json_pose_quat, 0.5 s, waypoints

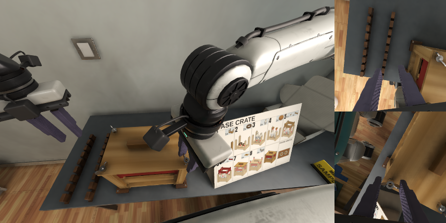R 259 -98 251, 0 0 -100, 98 21 0, 38. L 400 240 277, 0 0 -100, 19 -98 0, 34. Base. Head -12 46. Camera 149 -17 580, 68 -15 -72, -21 -98 0
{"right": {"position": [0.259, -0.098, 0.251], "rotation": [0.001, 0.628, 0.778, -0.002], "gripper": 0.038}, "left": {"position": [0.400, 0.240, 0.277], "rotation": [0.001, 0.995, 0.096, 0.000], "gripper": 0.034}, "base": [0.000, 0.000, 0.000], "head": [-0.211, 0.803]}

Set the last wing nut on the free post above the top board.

{"right": {"position": [0.259, -0.098, 0.243], "rotation": [0.001, 0.754, 0.657, -0.002], "gripper": 0.000}, "left": {"position": [0.400, 0.239, 0.278]}}
